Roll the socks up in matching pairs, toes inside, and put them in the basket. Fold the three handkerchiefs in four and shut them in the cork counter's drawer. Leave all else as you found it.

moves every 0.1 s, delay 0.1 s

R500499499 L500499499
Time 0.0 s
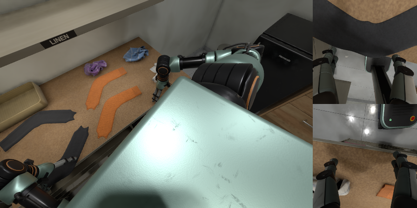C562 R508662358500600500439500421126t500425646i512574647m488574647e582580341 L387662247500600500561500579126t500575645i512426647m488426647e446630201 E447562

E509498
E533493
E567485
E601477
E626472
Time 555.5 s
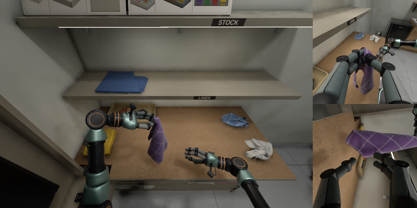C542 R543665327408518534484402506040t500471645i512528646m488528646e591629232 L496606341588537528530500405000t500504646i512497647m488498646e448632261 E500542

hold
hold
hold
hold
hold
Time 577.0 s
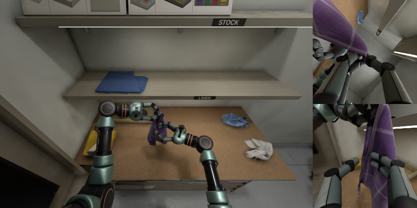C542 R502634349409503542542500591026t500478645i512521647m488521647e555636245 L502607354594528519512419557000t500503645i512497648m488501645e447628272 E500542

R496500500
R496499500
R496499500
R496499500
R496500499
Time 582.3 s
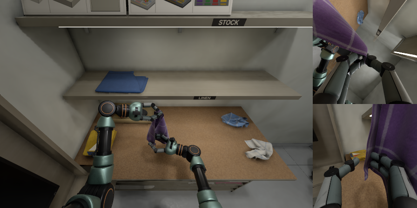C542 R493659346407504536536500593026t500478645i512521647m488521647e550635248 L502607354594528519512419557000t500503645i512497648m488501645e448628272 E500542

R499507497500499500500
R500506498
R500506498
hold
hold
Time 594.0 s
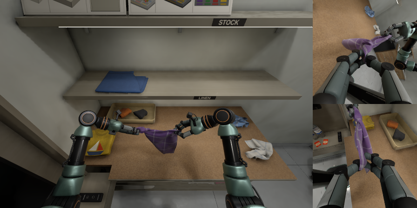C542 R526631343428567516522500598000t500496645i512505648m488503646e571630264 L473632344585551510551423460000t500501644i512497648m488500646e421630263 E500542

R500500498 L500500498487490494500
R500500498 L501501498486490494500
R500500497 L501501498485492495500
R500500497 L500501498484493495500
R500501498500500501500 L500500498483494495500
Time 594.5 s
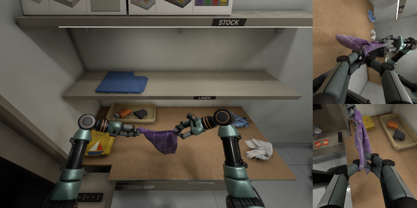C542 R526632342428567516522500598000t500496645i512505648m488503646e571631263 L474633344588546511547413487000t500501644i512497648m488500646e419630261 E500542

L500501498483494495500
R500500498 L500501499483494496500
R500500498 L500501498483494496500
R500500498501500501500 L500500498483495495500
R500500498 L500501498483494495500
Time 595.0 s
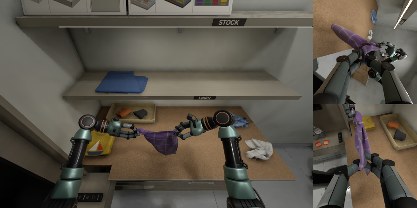C542 R526632342427566516522500598000t500496645i512505648m488503646e572631262 L474633343591541507538411523000t500501644i512496648m488500646e419630262 E500542

R501500498 L499501498483494496500
R501501498 L500501498483494496500
L500501498483494495500
R500500498 L500501498483494495500
R500500498500500501500 L499501498483494495500
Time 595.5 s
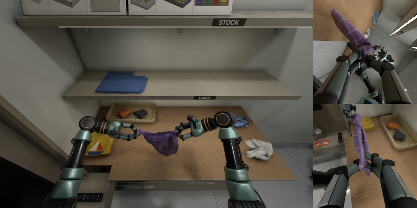C542 R526633342426566517522500598000t500496645i512505648m488503646e572631261 L473634343594535505527420553000t500501644i512496648m488500646e418630262 E500542

R500501497 L500501498484494496500
L500501498484494496500
R500500498 L500500498483494495500
L500500498483494495500
R500500498500500501500 L500501498483494495500
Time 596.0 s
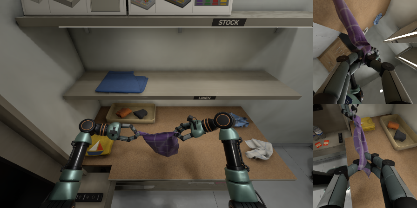C542 R526634341426565517522500598000t500496645i512505648m488503646e572631260 L473635342596529505515436575000t500501644i512496648m488500646e418630261 E500542

R500500498 L500501498483494495500
R501501498 L500501498485495496500
L500500498490497498500
L500500499496499499500
L500499499
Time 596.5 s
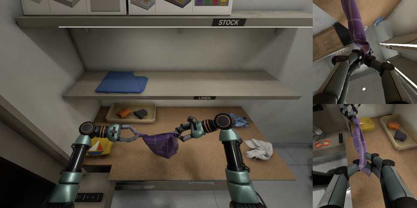C542 R526634341425564516522500598000t500496645i512505648m488503646e573632260 L473635342597524506505456590000t500501644i512496648m488500646e418631259 E500542

hold
hold
hold
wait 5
R500498506501501502500 L501499506500498500500
R501498514501502504500 L500498513500496500500
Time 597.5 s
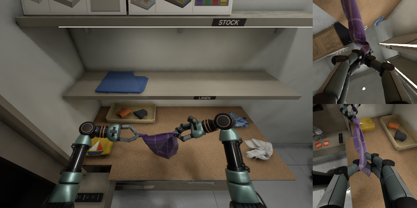C542 R526634341425564517522500598000t500496645i512505648m488503646e573631260 L473635342597524507505456589000t500501644i512496648m488500646e418630259 E500542

R501499518501502504500 L500497517501495500500
R501499518501502504500 L500497518501495500500
R501499517502502504500 L500497518501495500500
R501499517502503504500 L500498516500495500500
R501498517502503504500 L500498516500495501500
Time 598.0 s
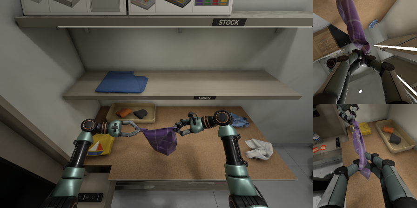C542 R526634350421558521525500597000t500496645i512505648m488503646e574630265 L473635352596524515497455589000t500501644i512496648m488500646e420629264 E500542

R501498516501503504500 L500497516501495501500
R502499517501503504500 L500497517501495500500
R501499517501502504500 L500497517501495500500
R501498517502502504500 L499498517500495500500
R501498517502503504500 L499498517500495500500
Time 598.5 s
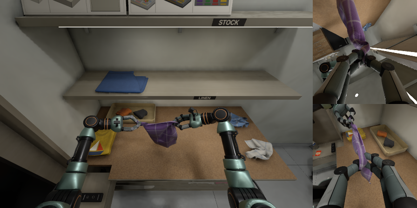C542 R526633360418552525530500596000t500496645i512505648m488503647e573627270 L473634361594524523490454588000t500501644i512496648m488499646e421628269 E500542

R501498517501503504500t500524485 L500497517501495500500
R501499517501503504500 L500497517501495501500
R501499517502502504500 L500497516501495501500
R501499516502502504500 L499498516500495500500
R500499516502504505500 L500499517500495500500
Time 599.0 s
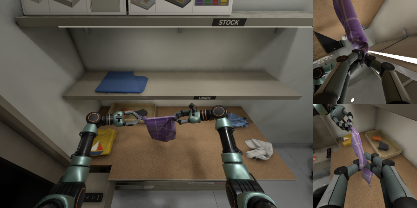C542 R527633370416545530534500594000t500496645i512505648m488503647e573625275 L473633371592524532483453586000t500501644i512496648m488499646e424626273 E500542

R500502516502505505500 L500501517500495500500
R500503516502505504500 L500502516500495500500
R501503517502505504500 L500503516500495500500
R501503517502505504500 L500503516500495500500
R501503517502505504500 L500502517500495500500
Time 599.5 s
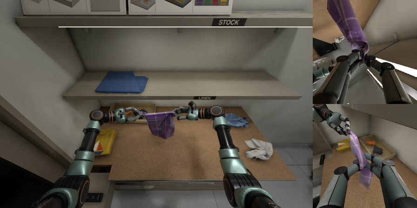C542 R527635379416537538541500591000t500496645i512505647m488503647e571623278 L473635380589524539475453585000t500501644i512496648m488499646e426624278 E500542

R500502516502505505500 L500502516500495501500
R500504515502505504500 L500503516500495501500
R500507510 L500507510
R500510504501501501500 L499510504
R500513501 L499513501
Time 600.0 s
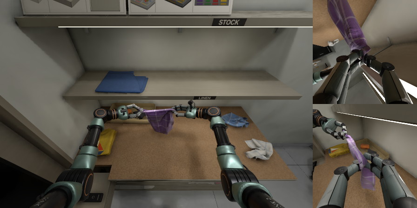C542 R527637387416531545547500588000t500496645i512505647m488503647e570622281 L473637388586525545470453583000t500501644i512496648m488499646e428622282 E500542

R500513500 L500513501
R500512501 L500513501500499501500
R500513501 L500513501
R501513501 L500513501500500501500
R501513500 L500513500
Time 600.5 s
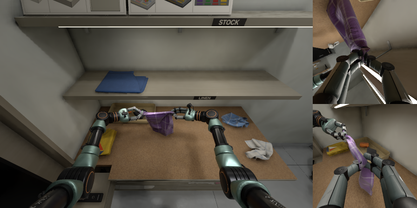C542 R527644388416531545548500588000t500496645i512505647m488503647e569621282 L473644389585525546470453583000t500501644i512496648m488499646e429621283 E500542

R500512497499500498500 L500513496499500501500
R500513492498499497500 L499513492499501502500
R500513489498499496500 L499513490499501502500
R500513489498499496500 L500513490499501502500
R500512490498499496500 L500513490499501502500
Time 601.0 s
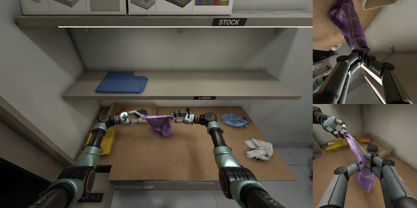C542 R527652386417535544547500588000t500496645i512505647m488503647e569621282 L473652388585527544472453584000t500501644i512496648m488499646e429621283 E500542

R500513490497499496500 L500513490499501502500
R500513490497499496500 L499514490499501502500
R500513490498498496500 L500514490
R500512488499498496500 L500512488499502501500
R500512486499498496500 L500512486499502502500
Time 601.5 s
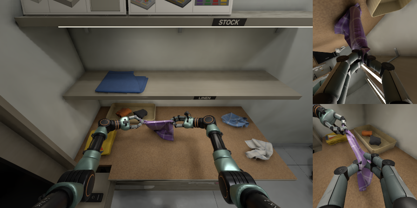C542 R527660382419543540545500589000t500496645i512505647m488503647e568623279 L473660383585531542475454585000t500501644i512496648m488499646e429623281 E500542

R500511485499499497500 L499511485
R500511485499499497500 L500512485500501502500
R500511485498498497500 L500511485500502502500
R500511485498498497500 L500512485499502501500
R500511486499498497500 L499511486499502501500
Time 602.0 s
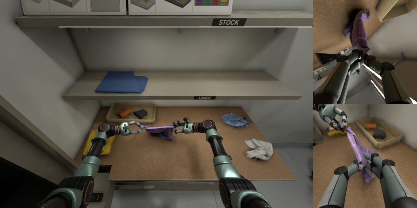C542 R527667374421549536542500591000t500496645i512505648m488503646e568627274 L473667375586534539479454586000t500501644i512496648m488499646e429626276 E500542

R500512485499498497500 L500512485
R500512485499498497500 L500511485500501502500
R500511485499499497500 L500511485499502502500
R500511485498499497500 L500511485499502502500
R500511485498498497500 L500512485499502502500
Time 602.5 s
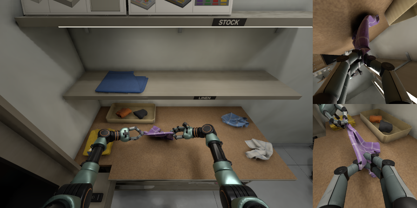C542 R527674367423554533539500592000t500496645i512505648m488502646e567629268 L473674368586536535483454587000t500501644i512496648m488499646e429628271 E500542

R500510485499498497500 L500511485
R500509484499498497500 L500508484499502502500
R500507483499497497500 L500507483499502503500
R500507483499497497500 L500506483500503503500
R500507484499498497500 L500508483499503502500
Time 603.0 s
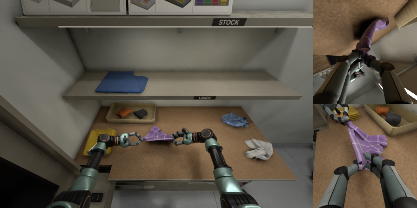C542 R527679360424558529536500593000t500496645i512505648m488502646e567631264 L473679361586540533487455589000t500501644i512497648m488499646e429630266 E500542

R500507484499498497500 L499508484499502502500
R500507484499497497500 L499508484499502502500
R500507484499497497500 L500506485500502502500
R500503490 L500503490
L500501495500501501500
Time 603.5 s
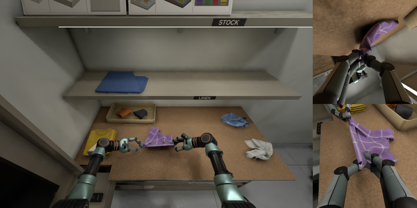C542 R527683352426563525532500595000t500496645i512505648m488502646e566633259 L473683353586543528493456589000t500501644i512497648m488499646e428632261 E500542

hold
L500499500
hold
hold
R500502492500499499500 L500502492500501501500
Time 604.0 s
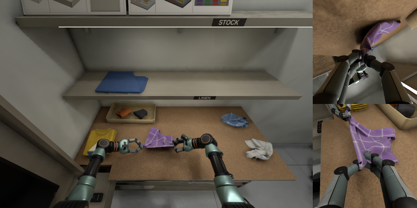C542 R527684351426563524531500595000t500496645i512505648m488502646e566633258 L473684352586544528494456590000t500501644i512497648m488499646e428632261 E500542

R500506486499498498500 L500506486499502502500
R500508483499498497500 L500508483499502502500
R500506484499498497500 L500506485499502502500
R500504489 L499504489
R500501496500499499500
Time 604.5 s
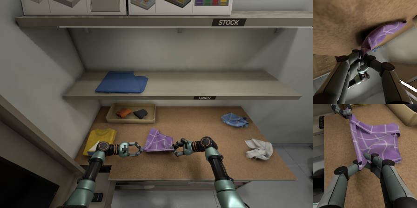C542 R527687345428566521529500596000t500497645i512505648m488502646e566634254 L473687346585547524498457590000t500501644i512497648m488499646e428633257 E500542

hold
hold
hold
hold
R500500494 L500500494500500501500
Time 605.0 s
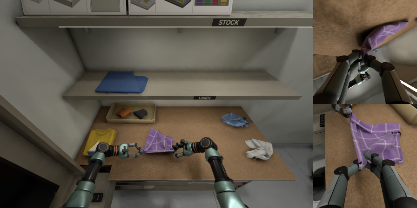C542 R527687344429567521528500596000t500497645i512505648m488502646e566634254 L473687345585547524498457590000t500501644i512497648m488499646e428633256 E500542

R500502489500499499500 L500501490
R501503487500499498500 L499501487499501502500
R501502487 L499501487
R500503487499499499500 L499501487499500502500
R501503488499499498500 L499502487499500501500
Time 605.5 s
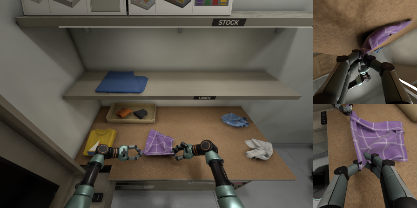C542 R527689340430568520527500596000t500497645i512505648m488502646e566635250 L473688341584549523500458591000t500501644i512497648m488499646e428634252 E500542

R501503487 L499502487499500501500
R500503487500499498500 L499502487499501502500
R500503487 L499501488499501502500
R501502487499499499500 L499501487
R501502487499499498500 L499501487499500501500
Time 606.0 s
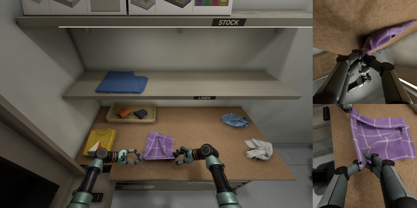C542 R527691334431570519526500597000t500497645i512505648m488502646e565636245 L473690335583551521501460592000t500501644i512497648m488499646e427635247 E500542

R501503487 L499501487499500502500
R500503487500499498500 L499502487499501502500
R501502486 L499502486499501502500
R500501486500499498500 L500502485499501502500
R501502485499499498500 L500502485500501502500
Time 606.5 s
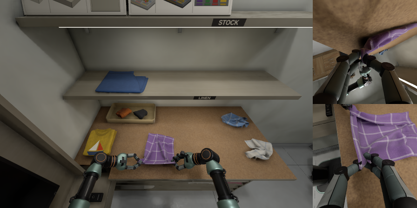C542 R527693327433573517524500597000t500497645i512505648m488502646e565636238 L472691328582554520503462592000t500501644i512497648m488499646e427636240 E500542

R500502485499499498500 L500502486500501502500
R501502485500499498500 L499501486500501502500
R500502486500499498500 L500501486499501502500
R500502486500499498500 L500502485499501502500
R500502486499499498500 L500502485500501502500
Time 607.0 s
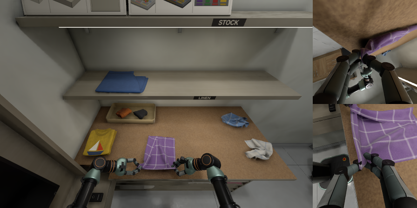C542 R527694320436575515523500597000t500497645i512505648m488502646e564636233 L472692322580557518506462592000t500501644i512497648m488499646e427636235 E500542

R501501487 L499502487500501502500
R501500491500499499500 L499501491
hold
R500499499
L500499500
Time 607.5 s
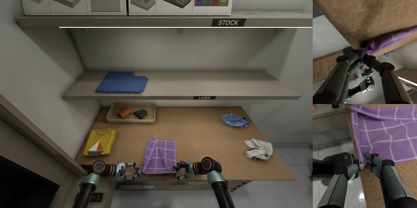C542 R527695315437576514522500598000t500497645i512505648m488502646e563636229 L472693317579559517508463593000t500501644i512497648m488499646e427635231 E500542

hold
hold
R500500496503500500500
R500502494507501500500
R499503492510502500500
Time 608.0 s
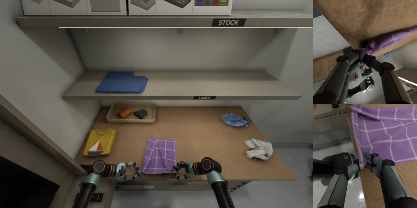C542 R527695315437576515521499598000t500497645i512505648m488502646e563636228 L472693317579559517508463593000t500501644i512497648m488499646e427635231 E500542

R499503492511502500500
R499503493511501501500
R499503493511501501500
R499503493511501500500
R498502492511502500500
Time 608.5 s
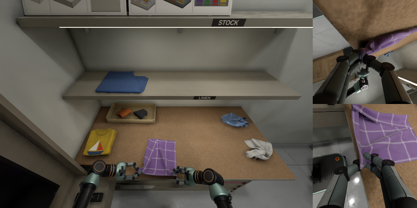C542 R526697312437571532524479595000t500496645i512504647m488502646e562634216 L472693317579559517508463593000t500501644i512497648m488499646e427635231 E500542

R498503492511502500500
R499503492510501500500
R500502495507501500500
R500500498
hold
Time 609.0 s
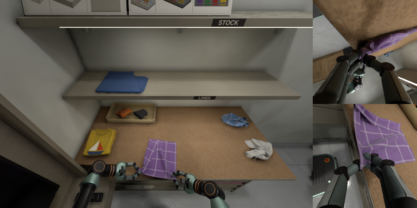C542 R525699309438565544526465590000t500496645i512504647m488502646e561632210 L472693317579559517508463593000t500501644i512497648m488499646e427635231 E500542

hold
R501499499
R501499498t500517489i500485491m500487492
R501499497t500500497i500501497m500502498
Rt500485500i500514499m500516500
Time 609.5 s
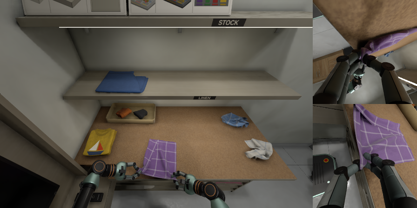C542 R525699309438565544527464589000t500496644i512504646m488503645e561631209 L472693317579559517508463593000t500501644i512497648m488499646e427635231 E500542

R502499498t500481501i500517500m500519501
R502499498t500481502i500516501m500518501
R501499498t500491501i500508501m500508501
R501499498t500498500i500502500
R501499498t500501500m500499500
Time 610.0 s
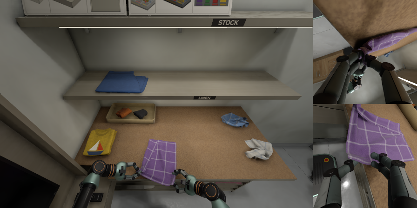C542 R526699308438565544527464589028t500476645i512522647m488522647e562631208 L472693317579559517508463593000t500501644i512497648m488499646e427635231 E500542

R501498497
R503497496
R506495495
R507494494
R508494494
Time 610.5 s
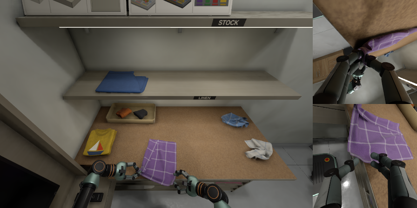C542 R528697306438565544527464589027t500478645i512521646m488521647e565630206 L472693317579559517508463593000t500501644i512497648m488499646e427635231 E500542

R508494494
R507494494
R507494494
R507494494
R508494494
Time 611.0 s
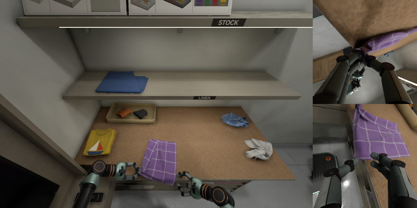C542 R532694304438565544527464589027t500478645i512521646m488521647e569629204 L472693317579559517508463593000t500501644i512497648m488499646e427635231 E500542

R508494494501499500500
R510491495502497498500
R512488497503496496500
R513488497503495495500
R512488497504494495500
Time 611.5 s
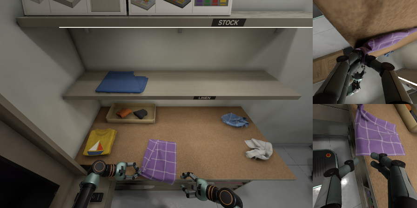C542 R537690302439566544522461589027t500478645i512521646m488521647e576626201 L472693317579559517508463593000t500501644i512497648m488499646e427635231 E500542

R513487497504494495500
R513487497504495495500
R513488497503495495500
R512488497503494495500
R513487498504494495500
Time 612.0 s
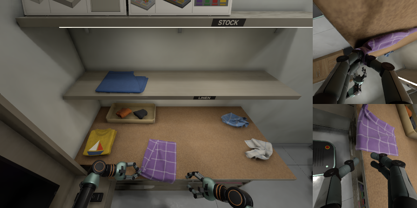C542 R544684300441569542508454588027t500478645i512521646m488521647e587621200 L472693317579559517508463593000t500501644i512497648m488499646e427635231 E500542

R512487498504495495500
R507492498502497497500
hold
R500499499
hold
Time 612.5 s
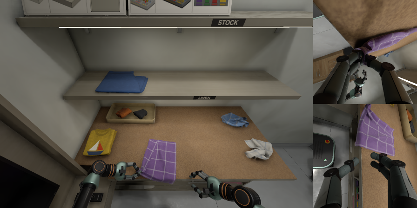C542 R548680300442571541500450587027t500478645i512521646m488521647e596617201 L472693317579559517508463593000t500501644i512497648m488499646e426635231 E500542

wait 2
B500500501
L502500500500501500500 B500499503
L503500501 B500499506
L505499502500502500500 B500499509
L506499502 B500499511
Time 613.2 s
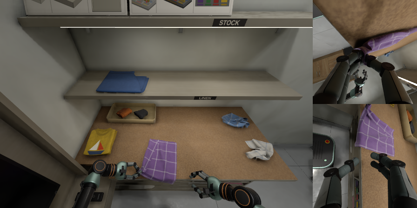C542 R548680300442571541500450587027t500478645i512521646m488521647e596617201 L473693317580559516509463593000t500501644i512497648m488499646e427635232 E500542

L506499502500503500500 B500498513
L508499502500503500500 B499498515
L509499503500503500500 B499498516
L510500503500504501500 B500498518
L511499503500504500500 B500497520
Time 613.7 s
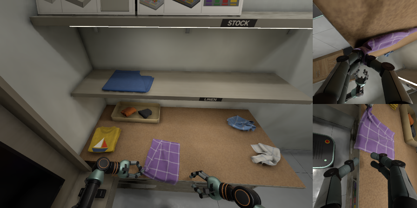C542 R548680300442571541500450587027t500478645i512521646m488521647e596617201 L477693319580559511514463592000t500501644i512497648m488499646e431636236 E500542

L512499503500504500500 B500497522
L512499503500505500500 B499497523
L513499503500505500500 B499497523
L513499503500505500500 B499497524
L513499502500505500500 B500497525
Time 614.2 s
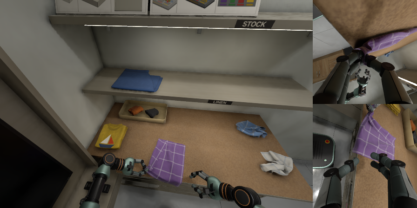C542 R548680299442571541500450587027t500478645i512521646m488521647e596617200 L483693320581559505521463591000t500501644i512497648m488499646e436636241 E500542

L513499502501505501500 B500497525
L513500502500505501500 B500496524
L514500502500504500500 B499496524
L513499502500504500500 B499497523
L513499501500505500500 B499497523
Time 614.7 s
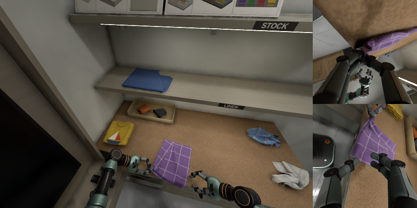C542 R548680299442571541500450587027t500478645i512521646m488521647e596617200 L490694321581559498529463589000t500501644i512497648m488499646e441636246 E500542

L511499501500505500500 B500497522
L511499500500504500500 B500497520
L510499500500503500500 B500498518
L509499500500503500500 B500498516
L508499500501503500500 B500498515
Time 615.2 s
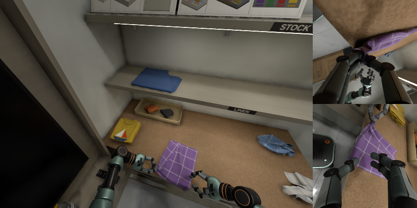C542 R548680299442571541500450587027t500478645i512521646m488521647e596617201 L497693322580559492536463586000t500501644i512497648m488499646e446635251 E500542

L507499500501502500500 B499498513
L505499500500502500500 B499499511
L504499499 B500499508
L502499499500501500500 B500499506
L501500499 B500499503
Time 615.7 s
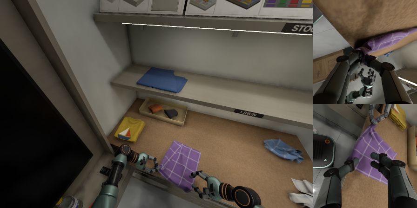C542 R548680300442571541500450587027t500478645i512521646m488521647e596617201 L500693322580559489539463584000t500501644i512497648m488499646e448634253 E500542

hold
L500499499
hold
hold
R499499507501494496500t500499500i500501500m500501500
